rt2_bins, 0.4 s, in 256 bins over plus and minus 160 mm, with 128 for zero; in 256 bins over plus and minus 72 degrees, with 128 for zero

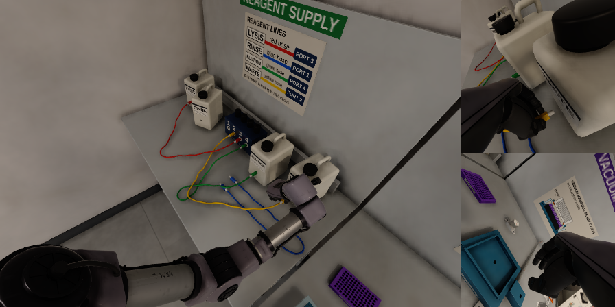R 420 -380 1015, 25 -37 -89, 96 20 18, 23, tips 15 28 124, 22 66 126, 5 66 125, -11 40 66, -27 37 59. L 618 277 913, 16 -20 -97, -9 -98 19, 8, tips 14 -36 124, 22 -59 125, 5 -59 125, -12 -42 56, -28 -39 51. Base. Head 54 48. Camera 207 64 1639, 39 54 -74, 81 -59 0

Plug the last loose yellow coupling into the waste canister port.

0 128 128 128 128 128 128 194 128 128 128 128 128 128 128 128 128 128 128 128 128 128 128 141 127 128 128 128 129 255 129 129 128 128 128 128 128 129 127 128 127 127 128 127 128 128 128 128 128 128
